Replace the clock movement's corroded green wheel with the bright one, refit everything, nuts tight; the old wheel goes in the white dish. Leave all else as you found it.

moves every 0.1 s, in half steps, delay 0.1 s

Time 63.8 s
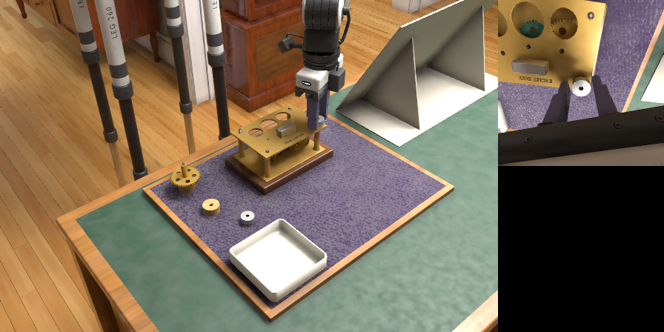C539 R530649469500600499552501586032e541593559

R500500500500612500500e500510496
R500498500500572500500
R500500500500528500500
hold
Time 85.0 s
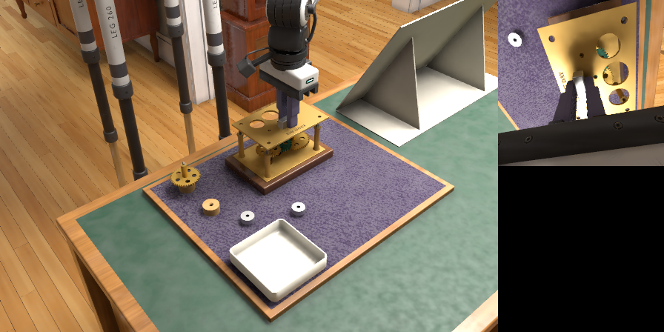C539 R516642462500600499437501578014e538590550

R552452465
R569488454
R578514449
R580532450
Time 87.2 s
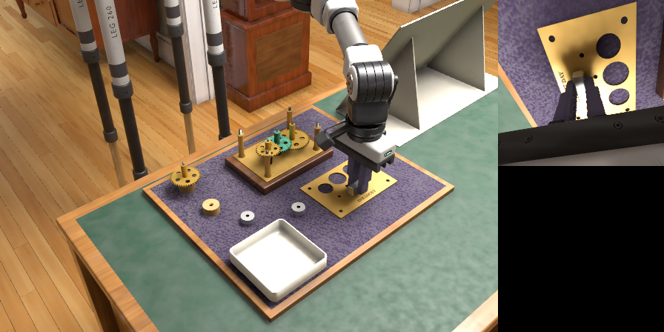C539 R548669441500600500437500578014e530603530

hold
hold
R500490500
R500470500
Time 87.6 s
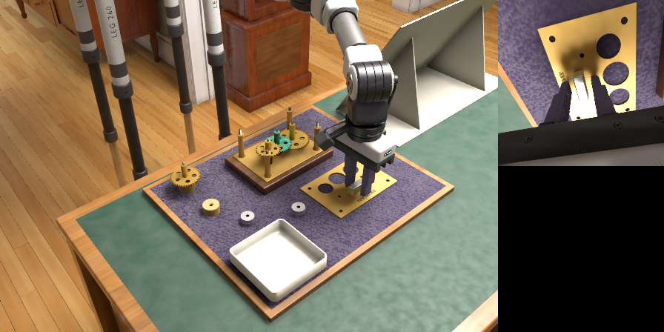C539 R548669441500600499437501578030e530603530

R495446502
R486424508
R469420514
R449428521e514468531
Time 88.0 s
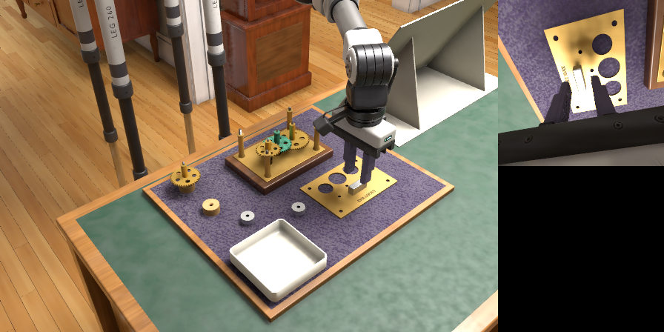C539 R546659442500600499437501578030e531598531

R429446528e515480532
R418468534
R410482538
R407492539
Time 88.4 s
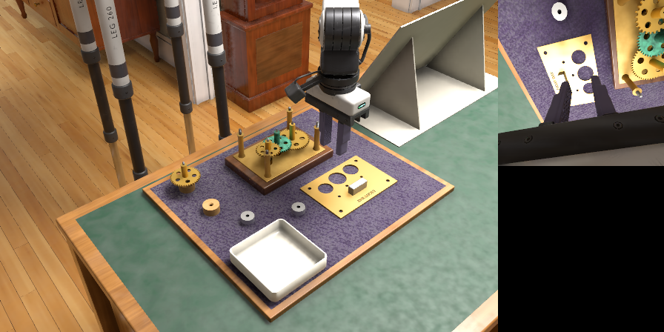C539 R533647447501600499437501578030e534593538

R408494537
R408496537
R420496533
R439498524
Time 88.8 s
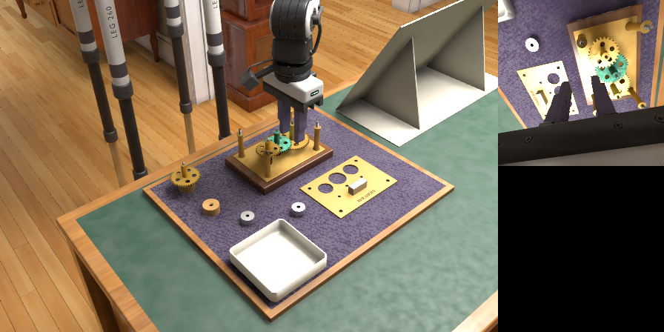C539 R514646455501600499437502578030e536591543

R462498515
hold
hold
hold
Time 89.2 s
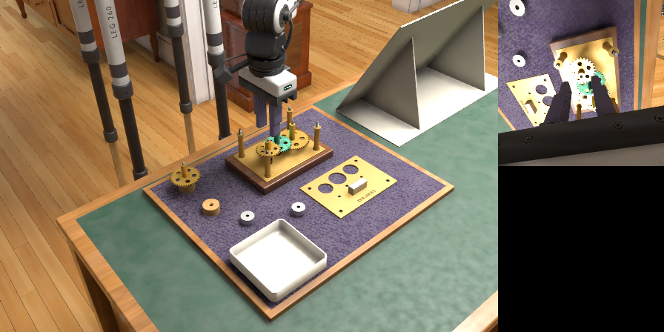C539 R505645458501600499437501578030e536591543

R498524499
R497544501
R497554501
R500548500
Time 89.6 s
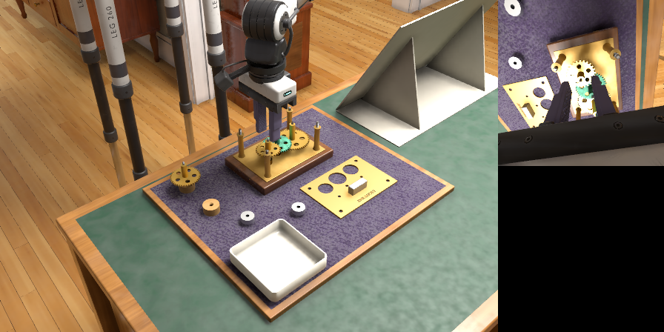C539 R505650458500600499437501578030e536593543

R500530500
R500512500
hold
hold
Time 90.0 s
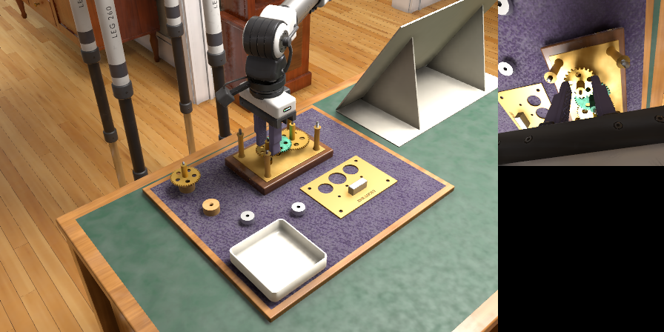C539 R505656458500600499437501578030e537596543

R500500500500500500470
hold
hold
hold
hold
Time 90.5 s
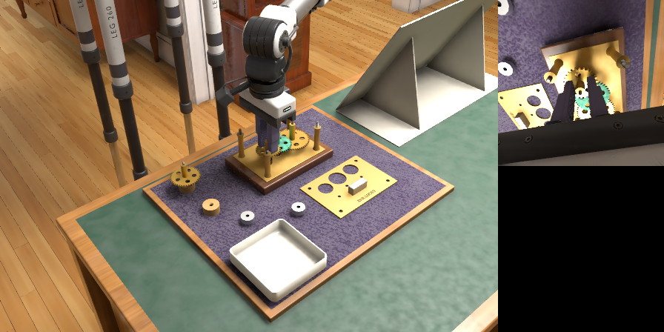C539 R505656458501600499437501578012e537596543

hold
R500488500
R500468500
R500442500
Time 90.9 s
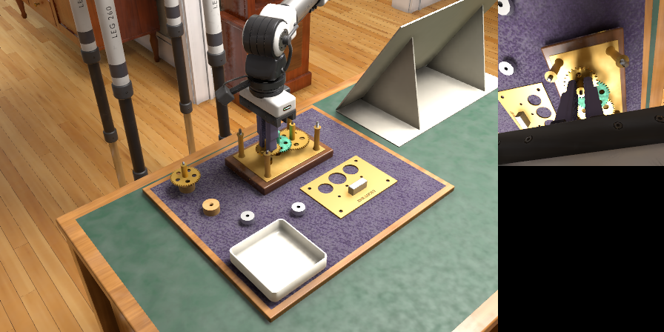C539 R505655458500600499437501578011e537596543

R502418501
R501410498
R497420497
R487446489
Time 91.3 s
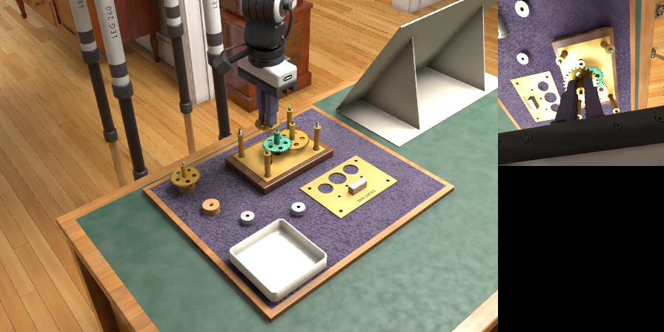C539 R505639458500600499437501578011e536588543

R475480475
R458510458
R446532445e472520435
R439542436
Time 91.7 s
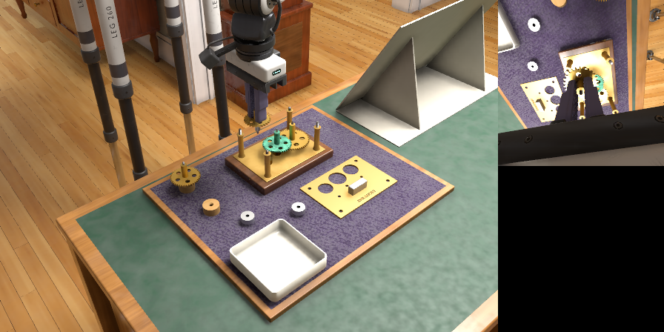C539 R499636452500600499437501578011e533585537

R437546435
R437544435
R437544437
R445540442
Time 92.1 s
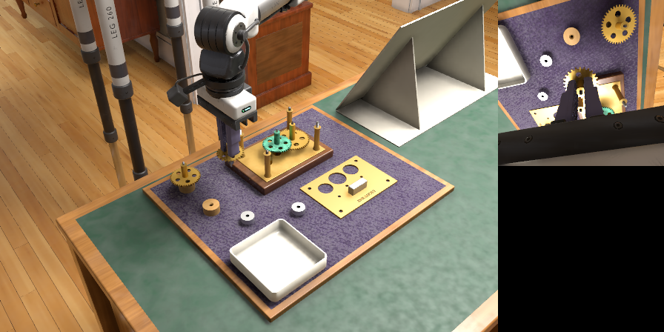C539 R486645438500600500437500578011e525590522

R459530456
R474518473
hold
hold
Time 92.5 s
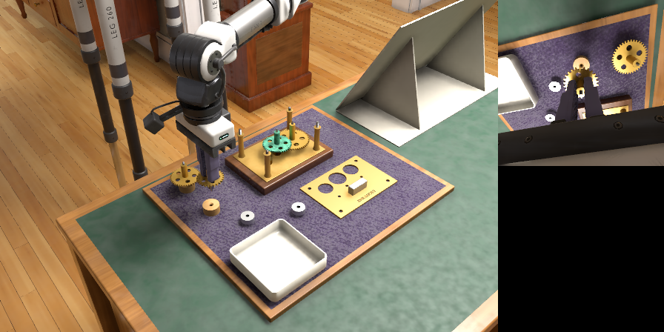C539 R478650431500600500437500578011e517593512

hold
R500500500
R498510499
R496526499
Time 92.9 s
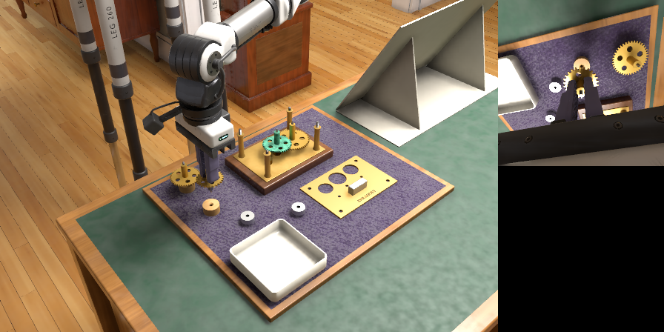C539 R478651430500600499437501578011e517593512

R496536500
R497536501
R498530499
R500528500
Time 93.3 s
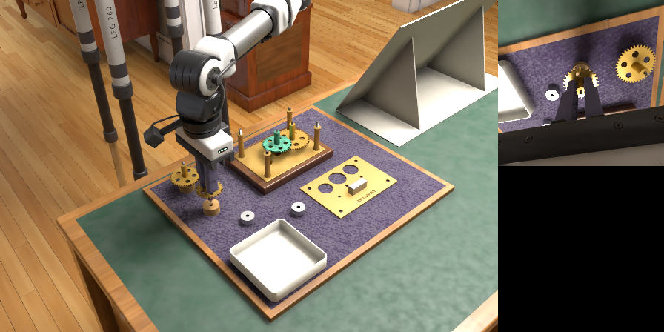C539 R477658430500600499437501578011e517596512

R500520500
hold
hold
R500504500500500500519
hold
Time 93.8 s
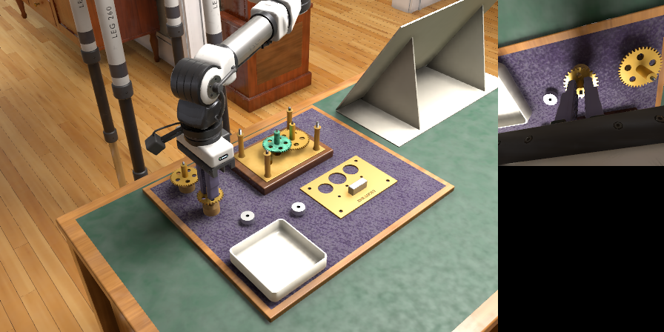C539 R477661430500600499437501578011e517598512

hold
hold
hold
hold
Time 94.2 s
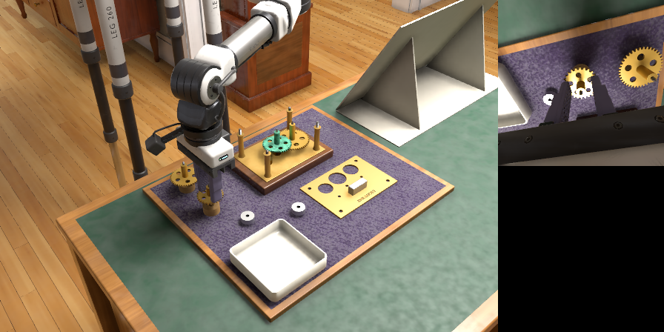C539 R478661430500600499437501578030e517598512

R500490500
R500470500
R505444504
R512422513
R525422529
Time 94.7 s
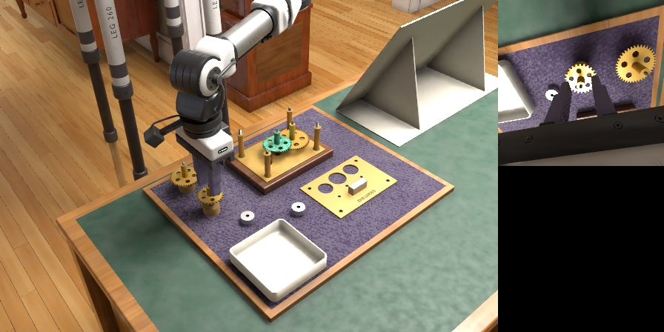C539 R478655430500600499437501578030e517595512

R542438546
R557464563
R567488571e553502572
R568502574
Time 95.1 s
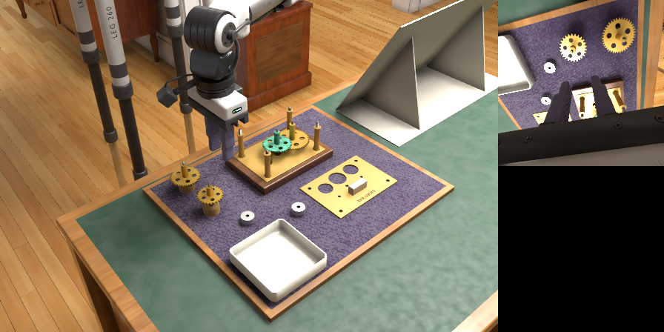C539 R486642439500600499437501578030e524588522

R567510576
R567512576
R566512573
R557510563
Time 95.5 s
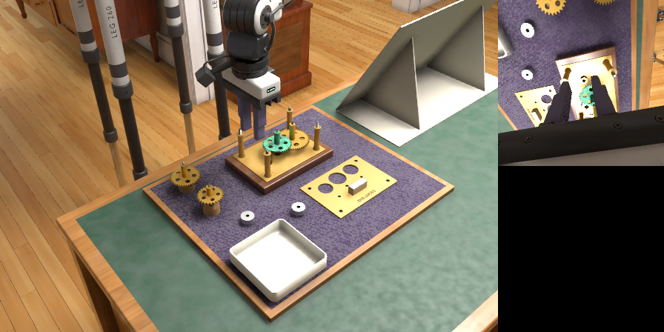C539 R498643453501600499437501578030e535590539

R543508549
R527504530
R512502513
hold
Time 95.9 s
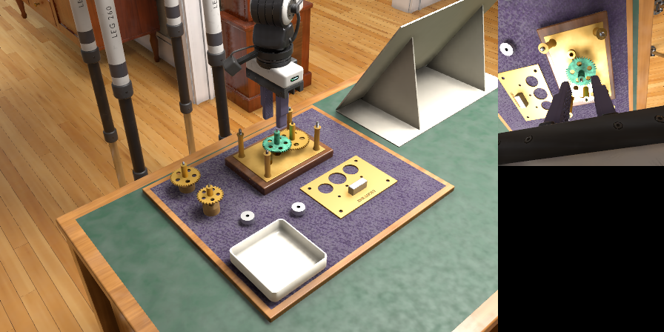C539 R509645465501600499437501578030e539591551

hold
hold
R503516499
R503532499
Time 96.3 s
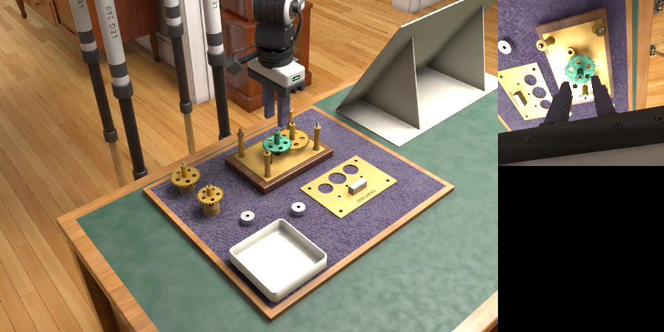C539 R510645466501600499437501578030e539591552

R502546501
R500550500
R502546501
R501536498
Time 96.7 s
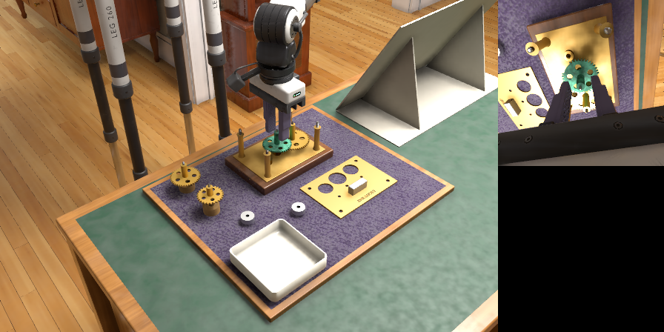C539 R510655466501600499437501578030e539595552

R500520500
hold
R500500500
hold
hold
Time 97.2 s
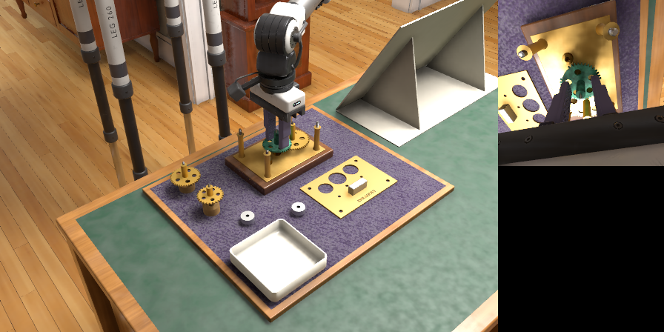C539 R510658466501600499437501578030e539597552

hold
R500500500502500501470
hold
hold
hold
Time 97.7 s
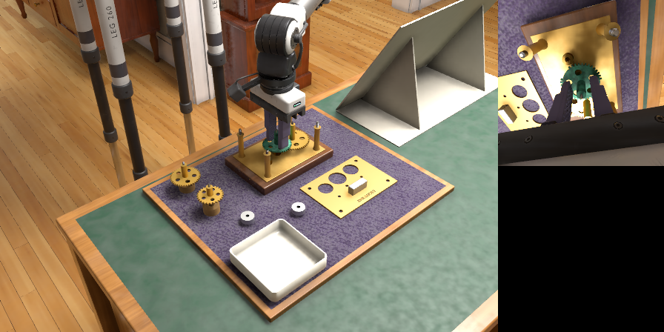C539 R510658466500600500437500578019e539597551

hold
hold
R500486500
R500464500
R500434500
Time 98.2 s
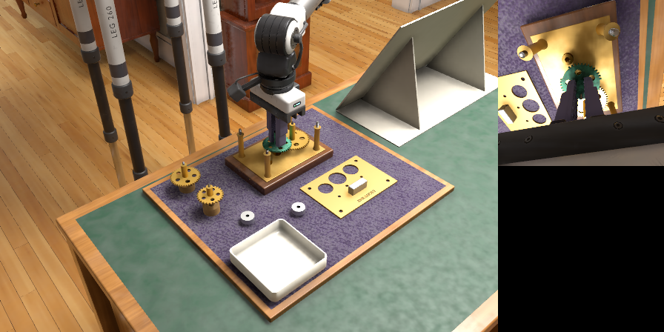C539 R510658466500600500437500578011e539597551

R500410500
R501398498
R500398494498500499500
R499420476495500502500e492474486
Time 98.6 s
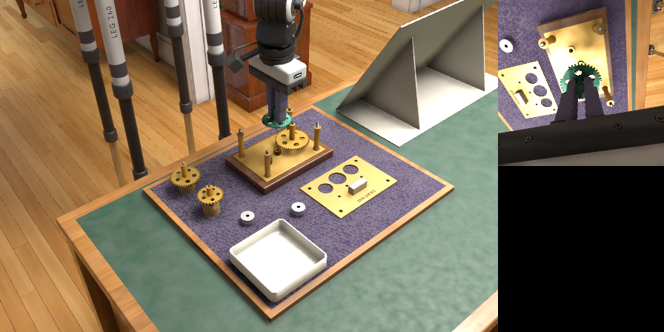C539 R510644466500600500437500578011e539588551

R497456452490500505500
R497496426483500506500
R498526407477500508500
R498542396472500511500
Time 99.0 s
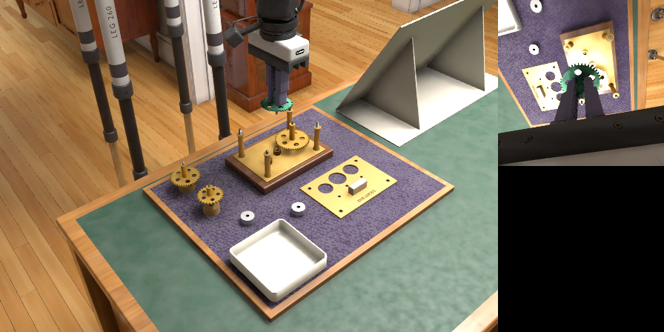C539 R510630457498600493437504578011e537585546

R497548392472500511500
R498548390470500510500
R496546389470500510500
R498546390470498510500
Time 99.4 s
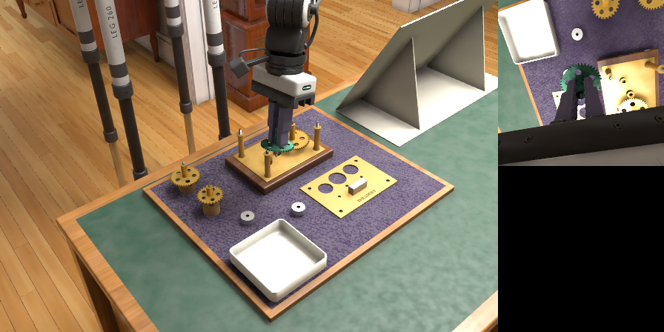C539 R509639435490596475437514576011e534595537

R497544392470498512500
R497544392468500511500
R497542393468500511500
R498538407470500510500
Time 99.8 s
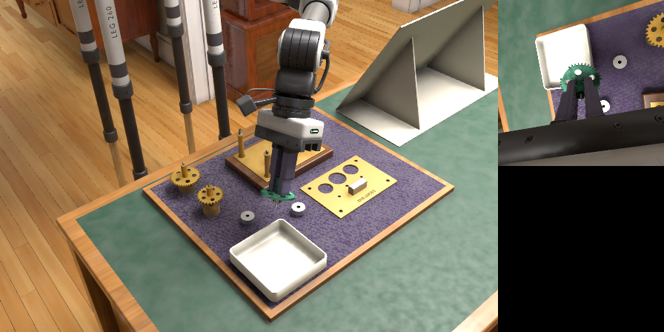C539 R509648413483588456435523572011e529606528

R499528426477500508500
R500518455485498505500
R500506478
hold
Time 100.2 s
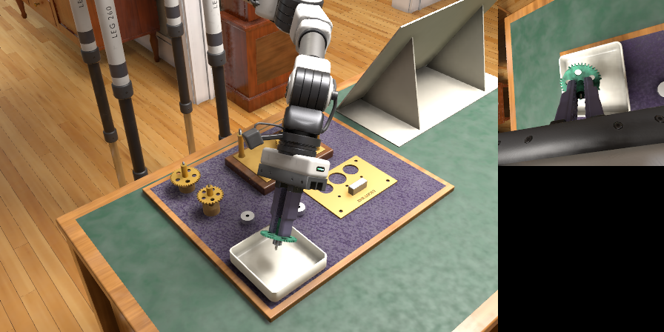C539 R508654398478580444434530569011e523613521

R500500500498500499500
hold
hold
R497514503
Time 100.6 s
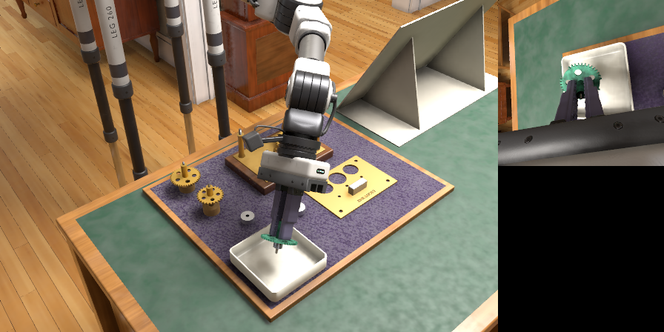C539 R509655397478578442433531567011e523614521

R495530507500502500500
R497536507
R500532504
R499530502
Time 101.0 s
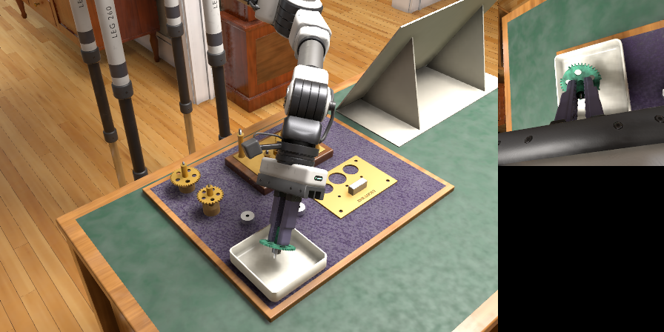C539 R508660397478578442434532568011e523616522

R500528500
R500516500
hold
hold
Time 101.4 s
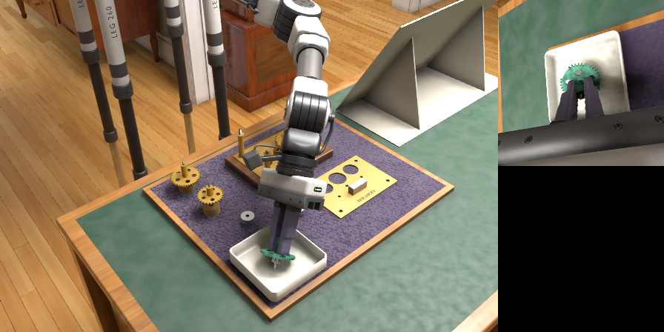C539 R508665398478578442434531568011e522619522

R500500500500500500519
hold
hold
hold
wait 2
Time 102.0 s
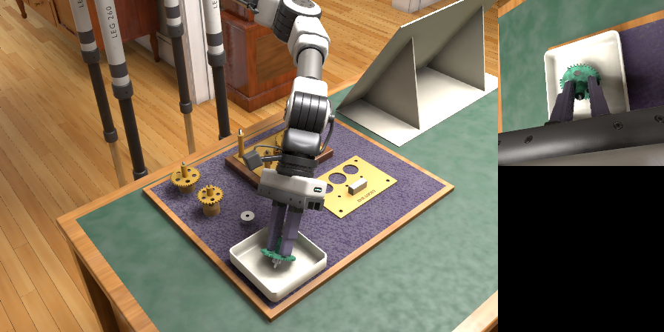C539 R508665398478578442434532568028e522619522

R501496503
R505480515
R512460530
R516438547
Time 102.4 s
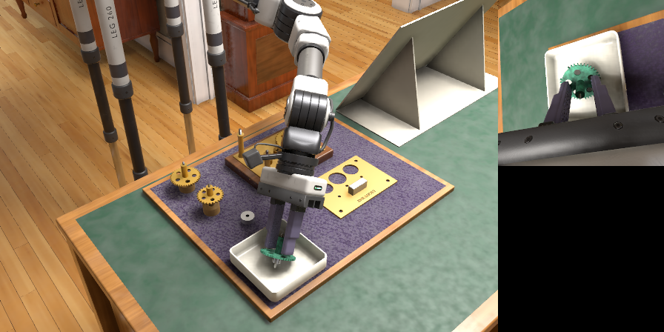C539 R508664399478578442434531568030e523618523

R515426562503500499500
R496428576512500496500
R472440583520500493500
R443466581528500489500
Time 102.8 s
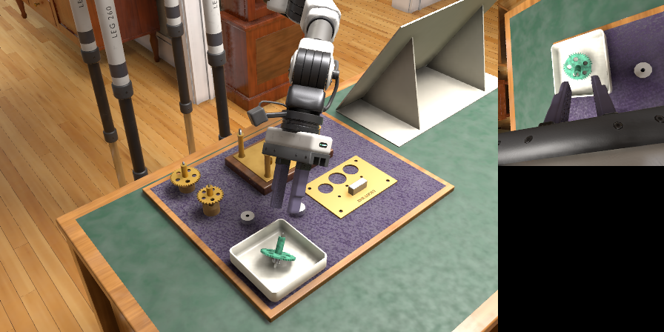C539 R510650411479580444434531568030e531612533

R422490575535500488500e500452494
R408508569537500487500e489458472
R404514565537500487500e481458460
R402518565537500487500e474468451
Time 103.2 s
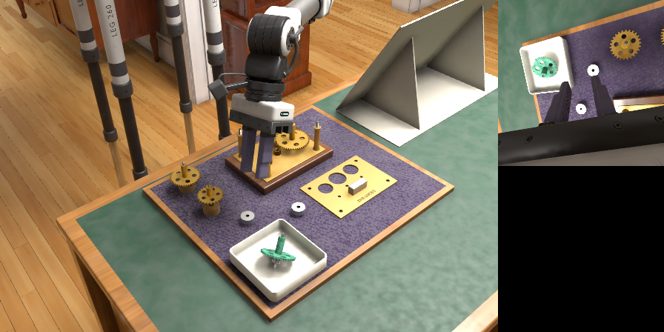C539 R496645426487591462436521573030e532601534

R402510563536500486500e467466446
R405514562535500488500
R411512558532500489500
R428510547525502491500
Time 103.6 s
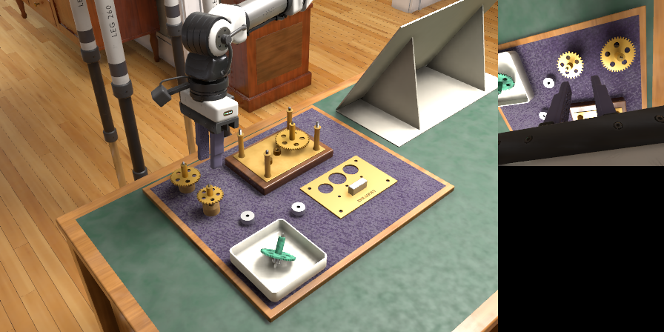C539 R476648439496599486437508577030e527595524

R448506533518502492500
R474502518
R491500507504500500500
hold
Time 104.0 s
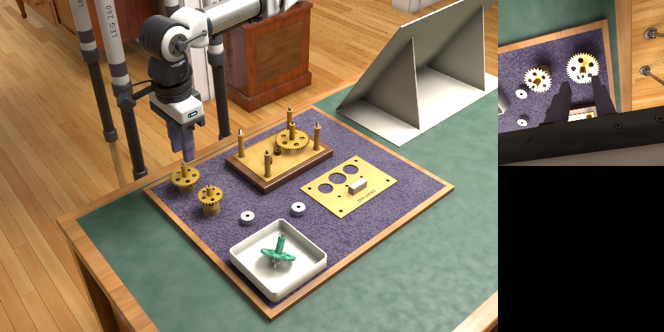C539 R464650446501600499437502578030e521592517

hold
R498516499
R498532499
R500544500
